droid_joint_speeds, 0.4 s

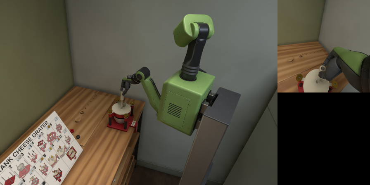R joints 14 6 133 -106 38, 490 -175 1116, 17 28 -94, 85 -52 0, 8, tips 16 29 124, 15 60 126, 7 44 63, -10 43 56. Torso joints 853. Base. Camera -137 707 1849, 41 -72 -56, -83 -54 9

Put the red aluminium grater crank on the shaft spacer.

[-0.10, 0.00, -0.03, 0.14, 0.01, 1.00, 0.000, 0.000, 0.000, 0.000, 0.000, 0.000, 0.000, 0.000, 0.000, 0.000, 0.000, 0.000, 0.000, 0.000, 0.000, 0.000]
